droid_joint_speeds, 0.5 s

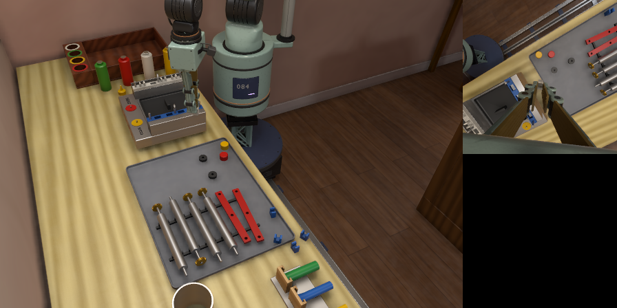R joints 24 22 118 2 38 -97, 606 -255 192, 2 1 -100, 95 -32 2, 13. Torso joints 34. Base. Camera 1701 -249 980, -73 8 -68, 11 99 0

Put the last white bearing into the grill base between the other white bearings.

[0.33, -0.18, 0.22, -0.01, -0.04, -0.77, 1.00, 0.000, 0.000, 0.000, 0.000]
